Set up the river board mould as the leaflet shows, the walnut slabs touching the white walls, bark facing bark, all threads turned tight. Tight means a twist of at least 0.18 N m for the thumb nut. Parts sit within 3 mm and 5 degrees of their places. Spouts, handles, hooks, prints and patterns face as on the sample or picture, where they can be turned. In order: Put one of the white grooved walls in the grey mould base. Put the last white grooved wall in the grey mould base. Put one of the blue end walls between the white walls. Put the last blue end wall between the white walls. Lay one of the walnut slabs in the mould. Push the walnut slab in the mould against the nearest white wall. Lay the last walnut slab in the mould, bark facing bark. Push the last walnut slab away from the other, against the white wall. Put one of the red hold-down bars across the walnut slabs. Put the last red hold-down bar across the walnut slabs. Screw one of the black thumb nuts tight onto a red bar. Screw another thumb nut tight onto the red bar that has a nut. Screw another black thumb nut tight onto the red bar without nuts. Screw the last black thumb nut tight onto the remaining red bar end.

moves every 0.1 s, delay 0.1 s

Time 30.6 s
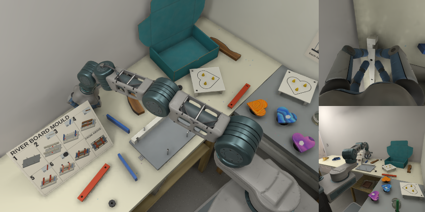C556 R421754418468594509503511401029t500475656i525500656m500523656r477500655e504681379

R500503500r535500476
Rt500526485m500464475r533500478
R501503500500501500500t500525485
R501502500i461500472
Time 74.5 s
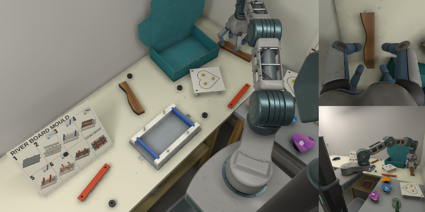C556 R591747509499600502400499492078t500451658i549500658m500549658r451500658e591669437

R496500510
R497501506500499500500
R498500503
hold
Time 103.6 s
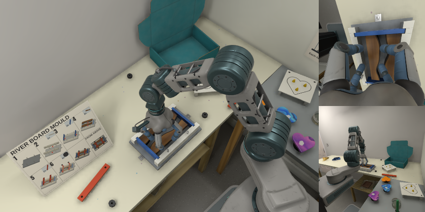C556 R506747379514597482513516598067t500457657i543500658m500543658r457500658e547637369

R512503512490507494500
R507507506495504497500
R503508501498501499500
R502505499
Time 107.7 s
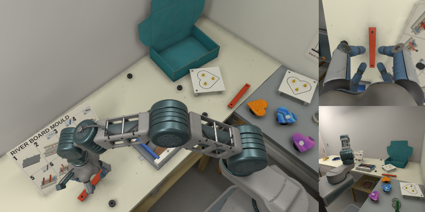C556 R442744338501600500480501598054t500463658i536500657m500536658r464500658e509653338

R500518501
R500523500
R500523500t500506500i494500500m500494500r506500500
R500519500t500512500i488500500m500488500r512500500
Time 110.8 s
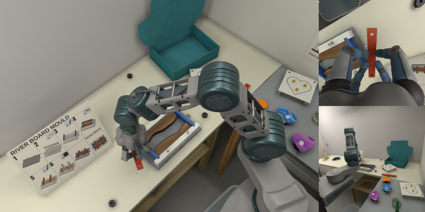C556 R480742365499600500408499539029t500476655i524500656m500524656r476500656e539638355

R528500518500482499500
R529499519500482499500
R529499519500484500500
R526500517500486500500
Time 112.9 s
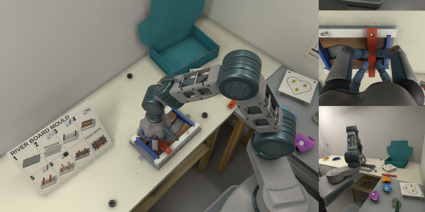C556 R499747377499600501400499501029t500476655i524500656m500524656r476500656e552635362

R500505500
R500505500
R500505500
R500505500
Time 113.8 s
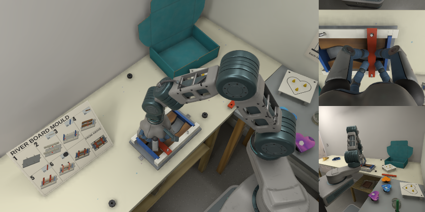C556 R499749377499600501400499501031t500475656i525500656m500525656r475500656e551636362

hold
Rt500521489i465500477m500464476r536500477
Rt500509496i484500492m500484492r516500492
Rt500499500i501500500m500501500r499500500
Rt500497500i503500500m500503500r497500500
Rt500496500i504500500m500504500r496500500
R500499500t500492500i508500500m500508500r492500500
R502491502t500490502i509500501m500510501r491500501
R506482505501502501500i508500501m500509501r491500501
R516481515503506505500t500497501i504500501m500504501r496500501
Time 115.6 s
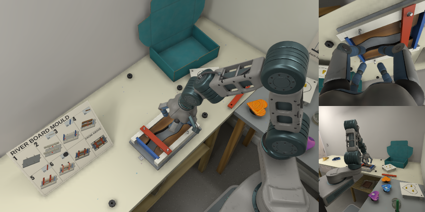C556 R519741398479595524409472532054t500463657i537500657m500536657r463500658e578627361

R528500521508515508500
R530501521506516507500e518503499
R531500521504516507500e520505500
R535500520502517506500e521504499
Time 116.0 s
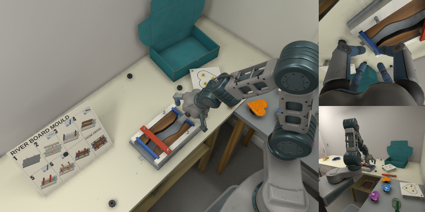C556 R530741408474589539423457547054t500463657i537500657m500536657r463500658e585626360

R536500520499518504500e519503501
R535500519494517501500
R534499517491516500500
R532500516489515499500
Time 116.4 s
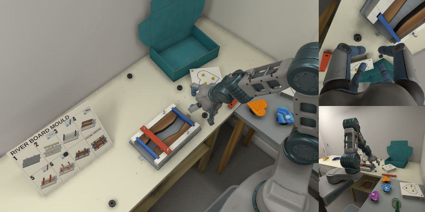C556 R544741417478587544438453563054t500463657i537500657m500536657r463500658e594627361

R532500514489515499500
R533500513488515498500
R533500511488514498500
R533500511487514499500
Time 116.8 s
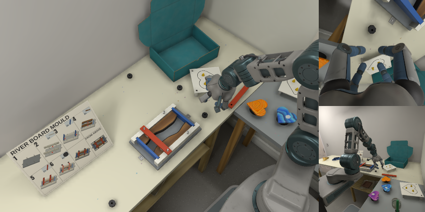C556 R558741423489594533454465582054t500463657i537500657m500536657r463500658e599628365

R534500512487514499500
R536501513487514498500
R536502512488513498500
R536503511489512499500
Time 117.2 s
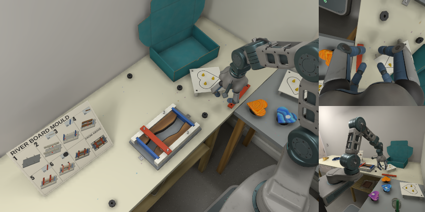C556 R575741429497599514475486596054t500463657i537500657m500536657r463500658e602630372

R532505510491511500500
R521507508494507500500
R510507504497504499500
R503505501
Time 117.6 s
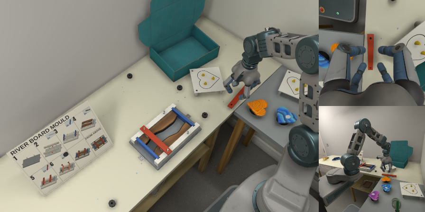C556 R587743433499600500490500599054t500463657i537500657m500536657r463500658e606633379

hold
hold
hold
R500508500
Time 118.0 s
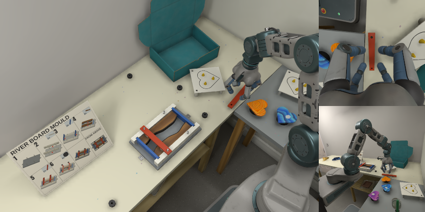C556 R588744433500600500491500600054t500463657i537500657m500536657r463500658e606634381

R501517500501499500500
R501523500
R500523500t500505500i494500500m500495500r506500500e500511508
R500519500t500512500i488500500m500489500r512500500e500510507
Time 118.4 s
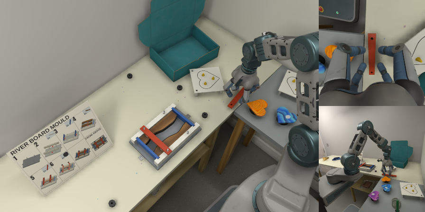C556 R589752433500600500490500600054t500464657i537500657m500536657r463500658e605636384

R501513500i488500500m500489500r512500500
Rt500503499i495500498m500495498r506500498
R500502500t500512494i481500491m500481491r520500490
Rt500523488i466500480m500466480r535500479
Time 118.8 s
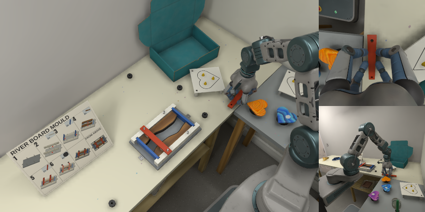C556 R589756433500600501490500600036t500473657i527500657m500528657r473500657e605639386

Rt500528484i458500472m500459473r542500472
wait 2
Rt500521489i466500479m500467480r534500479
R500498500t500517492i471500484m500472485r528500484
R499490499500499500500
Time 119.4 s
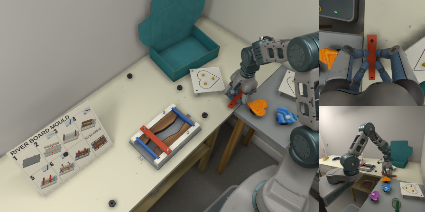C556 R589756433500600501490499600029t500476655i525500656m500524656r476500656e605639386

R499480498500497500500
R495469494500491500500
R491464489500486500500
R485471481500483500500t500519490i469500481m500469482r531500482
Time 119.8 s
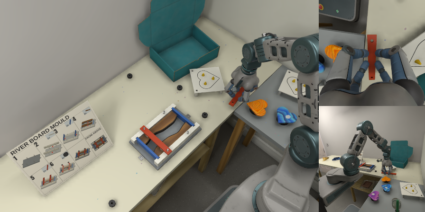C556 R588749432500600501484499599030t500476655i525500656m500525656r476500656e606635381

R480482474500482500500t500522489i465500478m500466479r535500479
R477492472499482500500t500524487i461500474m500462475r538500475
R476497473499482500500t500525485i460500472m500461473r540500472
R475500475499482500500
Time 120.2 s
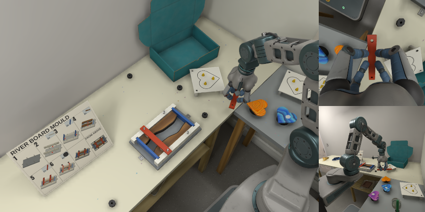C556 R580740422500600501459499591029t500476655i525500656m500524656r476500656e606629371

R474500477500483500500
R473500479500483500500
R472500481500482500500
R472500482499482500500
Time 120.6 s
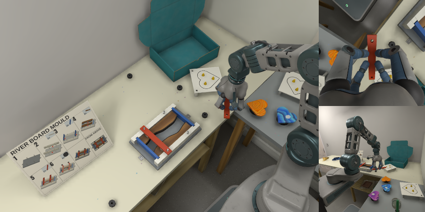C556 R570740412500600501437499578029t500476655i524500656m500524656r476500656e602628367

R471500483499482500500
R471500484499482500500
R470500486500483500500
R469500487500483500500
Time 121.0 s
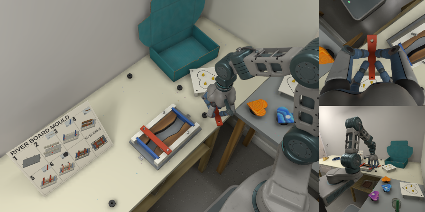C556 R559740405500600500420500560029t500476655i524500656m500524656r476500656e596627365

R468500487500482500500
R466500489500482501500
R465500491500482501500
R463500493500482500500e478508504
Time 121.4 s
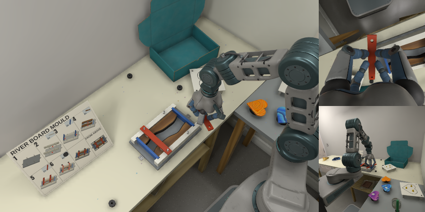C556 R544740398500600500406500534029t500476655i524500656m500524656r476500656e588628365

R461500495500483500500
R461503496500485500500
R465506498500487500500t500524487i460499472m501461473
R477508499500491501500
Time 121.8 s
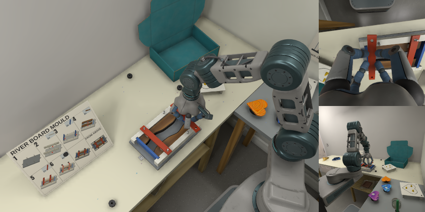C556 R530740395500600500401500512029t500476655i524500656m500524656r476500656e578631367

R490507500500495501500
R498505500
hold
hold
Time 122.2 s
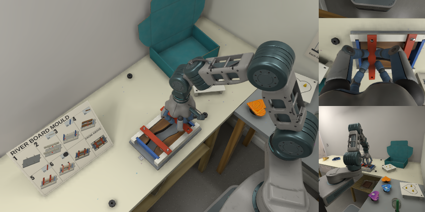C556 R521743395500600500400500501029t500476655i524500656m500524656r476500656e572634368

hold
hold
R500500499501500501500
R500501499
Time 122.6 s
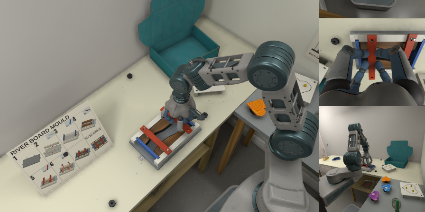C556 R521743395499600500400499501029t500476655i524500656m500524656r476500656e572634368

R500503500
R500504501
R500505500i460499471m501461472r539499472
R500505500
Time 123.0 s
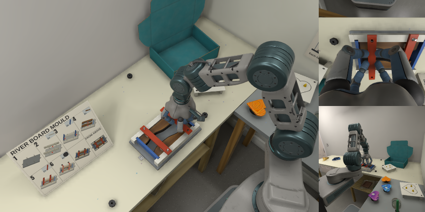C556 R521745395499600501400499501029t500476655i524500656m500524656r476500656e572634368

R500505500
R500505500
R500505500i460499471m501461472r540499472
R500505500i460499471m501461472r540499472
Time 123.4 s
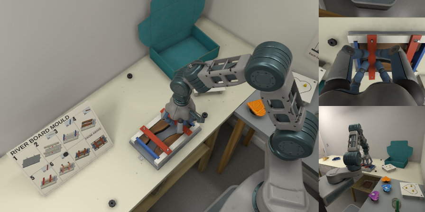C556 R521747394499600501400499501029t500476655i524500656m500524656r476500656e571635369

R500505500i460499471m501461472r540499472
R500505500i460499471m501461472r540499472
R500505500i460499471m501461472r540499472
R500504500i460499471m501461472r540499472
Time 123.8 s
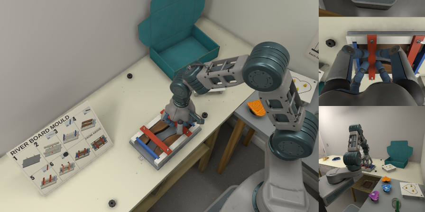C556 R521749394499600501400499501029t500476655i524500656m500524655r476500656e570635369

Ri460499471m501461472r540499472
R500500500i460499471m501461472r540499472
Ri460499471m501461472r540499472
Ri460499471m501461472r540499472
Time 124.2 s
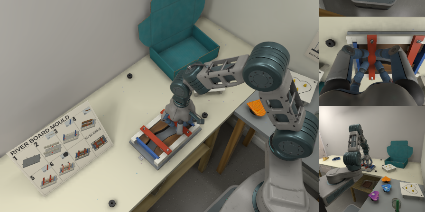C556 R521749394498600501400498501029t500476655i524500656m500524655r476500656e570635369

Ri460499471m501461472r540499472
Ri460499471m501461472r540499472
Ri460499471m501461472r540499472
Rt500518491i468499480m501469481r532499481
Rt500506498i488500495m500489495r512500495
Rt500499500i501500500m500501500r499500500
Rt500497500i503500500m500503500r497500500
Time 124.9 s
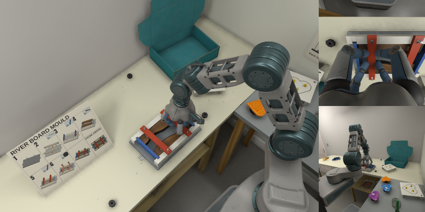C556 R521749394499600501400499501030t500475655i525500656m500525656r475500656e570635369

Rt500496500i504500500m500504500r496500500
Rt500491501i508500501m500508501r491500500
R500499500t500489501i510500501m500510501r489500500
R501490500501499500500t500492502m500509502r491500501
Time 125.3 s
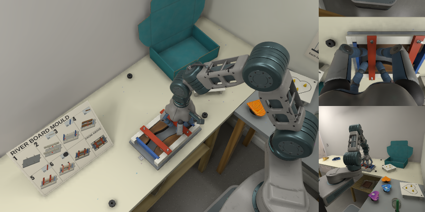C556 R521749394499600501400499501044t500468656i531500657m500531656r469500657e570635369

R502479501502499501500t500502501i497500501m500498501r502500501
R507474503506496505500t500509501i496500501m500497501r509500501
R514476505511494507500t500505500m500495500r506500500
R520482508514492508500t500505500i495500500m500495500r505500500
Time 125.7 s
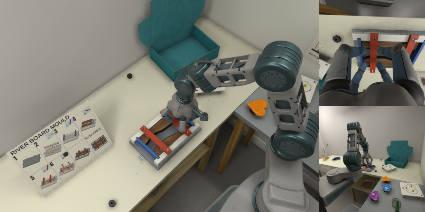C556 R523741396494600507400494496045t500469658i532500658m500533658r469500658e575632366

R523488510515492507500t500501499i498500499m500498499
R527494514514491504500t500508497i488500496m500489496r511500496
R530497515512489500500t500502500i498500500m500497500r502500500
R530500516504489495500t500506498i490500496m500490496r510500496
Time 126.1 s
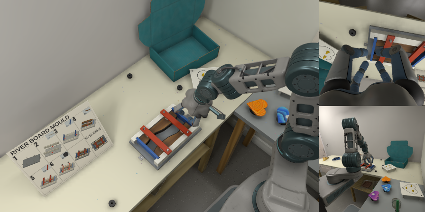C556 R533736401483595525403487481033t500474656i525500656m500526656r476500656e590627359

R529501517495490491500t500512495i482500491m500482492r518500491
R525504516489491490500t500498502i503500502m500503502r496500502
R522507514487492490500t500493503i509500504r490500504
R519512512487493491500
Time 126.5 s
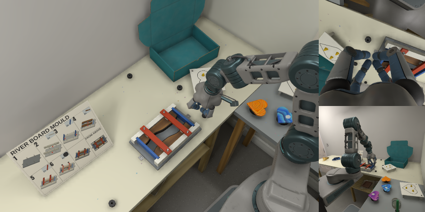C556 R545737408491598516406497467021t500478656i518500654m500519654r482500654e594627362

R515516510488494493500t500497501
R509517506491495496500
R504514503495497498500
R501508500
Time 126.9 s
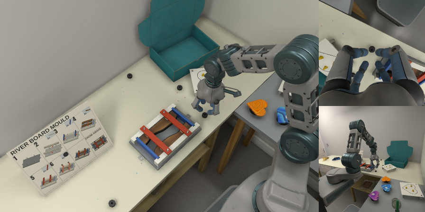C556 R551743412499600501408500460035t500473658i527500657m500527658r473500657e590631371

hold
hold
hold
R499509500
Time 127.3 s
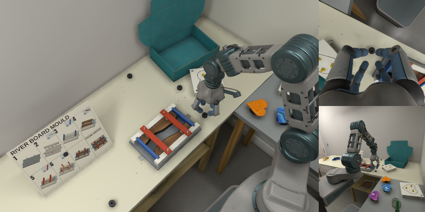C556 R551745412500600500409500459035t500473658i527500657m500527658r473500657e588632373

R499518501
R499523501
R500523500t500506500i495500500m500494500r505500500
R500520499t500505500i496500500m500496500r504500500
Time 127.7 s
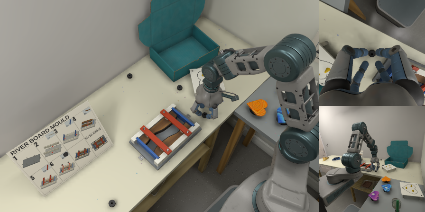C556 R551752412500600500409500459035t500473658i527500657m500527658r473500657e586634376

R500514500t500506497i491500497m500490496r509500497
R500507500t500505500i496500500m500495500r504500500
Ri497500501r503500501
Rt500497501i503500501m500503501r502500501
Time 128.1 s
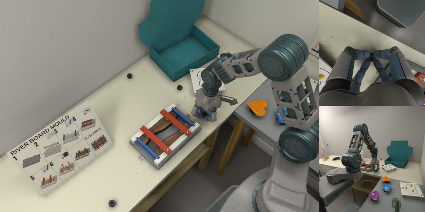C556 R551757412500600500409500459021t500480657i521500656m500520657r480500656e583637378

R500501500500501500500r504500501
R500501500t500505498i495500498m500495498r504500498
R500498500500500500500t500514495i483500493m500482493r514500493
R500489499500498500500t500520491i473500486m500473485r523500485
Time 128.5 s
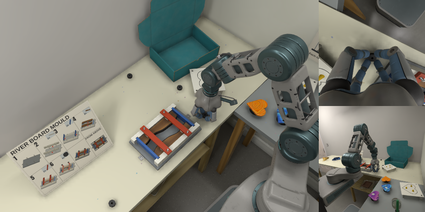C556 R551757412500600500408500460020t500480657i521500657m500520657r482500657e583637378

R498479498500496500500t500520490i471500483m500471483r527500483
R495472493500491500500
R490471488500485500500
R485477482500482500500r525500484
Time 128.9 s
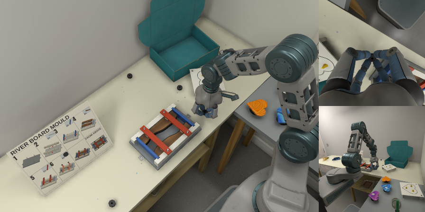C556 R549748410500600500413500451017t500482657i520500657m500518657r484500656e586633374

R482484479500482500500
R481490477500482500500
R481494476499482499500e496499490
R480495476499482499500
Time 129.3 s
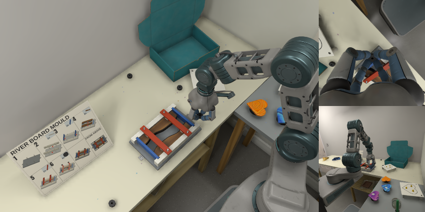C556 R543742402499600501427500432017t500482657i520500657m500518657r483500656e586630368

R479495475500482500500
R478496474500483501500
R480498476500485500500
R486502483499490500500
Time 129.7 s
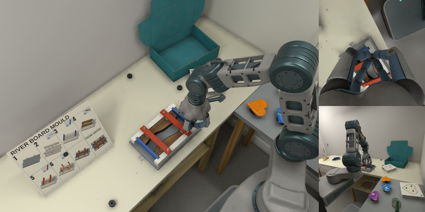C556 R533740389500600500450500413017t500482657i520500657m500518657r484500656e583629364

R492505490499491500500
R497504496500476500500
R499502499500458500500
R500501500500449500500
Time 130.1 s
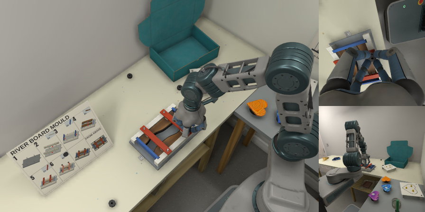C556 R530741385500600500477500403017t500482657i520500657m500518657r484500656e580629363

R501500500500448500500
R501500500500448500500t500519489i471500482m499472482r524500485
R500500500500451500500
R500500500500469500500
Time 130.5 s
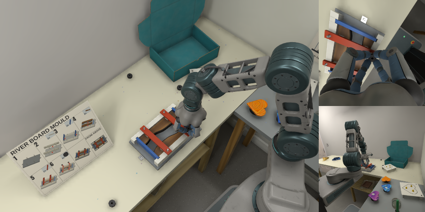C556 R530742385500600500551500414017t500482657i520500657m500518657r483500656e580629363

R500500500500488500500
hold
hold
hold
R499501500
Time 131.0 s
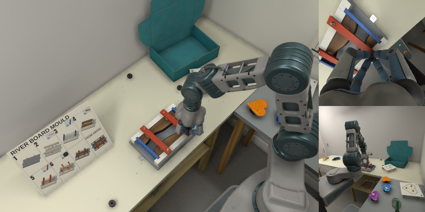C556 R530742385500600500566500425017t500482657i520500657m500518657r483500656e580629363

R499502500500500501500
R499502500
Rm499471482r524501486
R500502500
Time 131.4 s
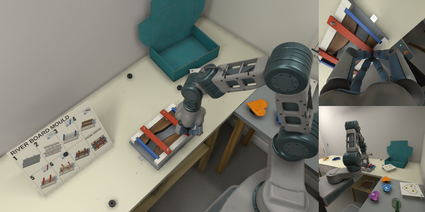C556 R530742385499600500566501425017t500482657i520500657m500518657r483500656e580630363

R500504500
R500505500
R500505500
R500505500m499471482r524501486
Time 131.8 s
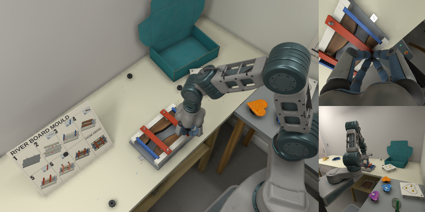C556 R530744385499600500566500425017t500482657i520500657m500518657r483500656e579630363

R500505500i471501482m499471482r524501486
R500500500i471501483m499471482r524501486
Ri471501483m499471482r524501486
Ri471501483m498471482r524501486
